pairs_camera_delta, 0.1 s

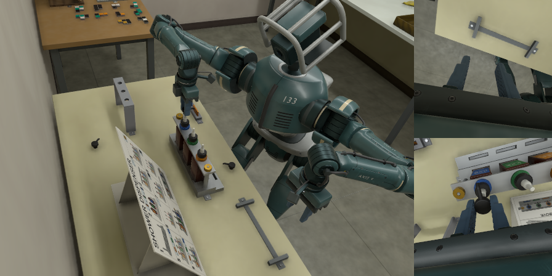R -78 -103 1226, -9 72 69, 40 66 -64, 25. L 249 199 931, -10 71 69, -51 -63 58, 44. Base. Camera 995, 9 -72 -69

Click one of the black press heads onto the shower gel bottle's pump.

R: position x=+0 y=+3 z=+2 rotation rx=+0.1 ry=-0.4 rz=-0.4 grip=-25 | base forward=+0 left=+0 turn_left=+0.0
